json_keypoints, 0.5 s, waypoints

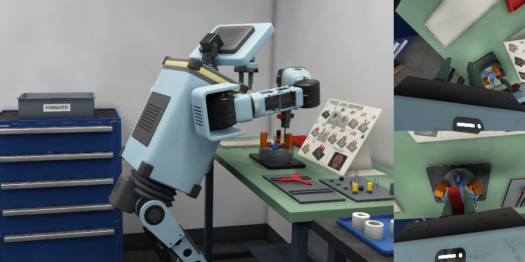R 487 36 166, 0 0 -100, 2 -100 0, 17. L 455 359 306, 0 0 -100, 49 -87 0, 38. Base. Camera -628 -1768 487, 36 92 -17, 93 -36 1
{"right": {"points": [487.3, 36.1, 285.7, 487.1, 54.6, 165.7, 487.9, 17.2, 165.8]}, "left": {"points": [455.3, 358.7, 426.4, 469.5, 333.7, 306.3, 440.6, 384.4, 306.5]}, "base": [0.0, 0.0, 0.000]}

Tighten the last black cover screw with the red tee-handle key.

{"right": {"points": [485.9, 38.3, 283.6, 498.7, 43.3, 163.6, 473.3, 32.3, 163.6]}, "left": {"points": [455.7, 359.5, 426.4, 469.5, 333.6, 306.5, 441.1, 384.6, 306.4]}, "base": [-0.4, 0.4, 0.000]}
